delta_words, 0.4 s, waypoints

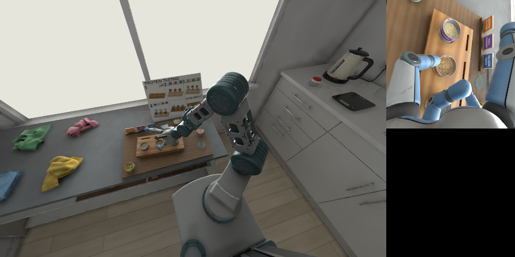R -193 676 431, -62 76 20, 30 -2 95, 63, tips 0 -41 157, 116 0 144, 0 41 158, 23 0 98. Base. Camera 763, 0 79 61, 100 0 0

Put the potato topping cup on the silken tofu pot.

R right 71 up 13 away 134 tipnear 1 cw 16 open 1t500500500i500500500m500500500r500500500 B500500500
